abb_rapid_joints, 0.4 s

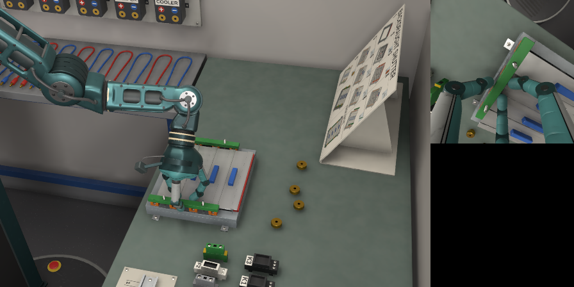R joints -26 35 47 -42 -95 -73, 524 125 55, 1 -6 -100, -17 98 -6, 27, tips 0 -25 152, 18 10 150, -18 10 150. Torso joints 829. Base. Camera 994 -666 1022, -33 68 -66, 91 40 -4
MoveAbsJ [-25.9,34.7,47.1,-41.6,-95.0,-72.7], vmax, fine, tool0;
g_MoveTo 27.2;
Set_thumb [0.0,-24.9,151.6];
Set_index [17.6,10.2,150.1];
Set_middle [-17.7,10.2,150.1];
Set_torso [828.6];
Set_base [0.0,0.0,0.0];

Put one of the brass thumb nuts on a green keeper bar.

MoveAbsJ [-26.0,33.2,54.5,-42.3,-98.5,-77.7], vmax, fine, tool0;
g_MoveTo 35.3;
Set_thumb [0.0,-26.1,151.9];
Set_index [21.7,12.2,151.6];
Set_middle [-22.9,12.9,152.6];
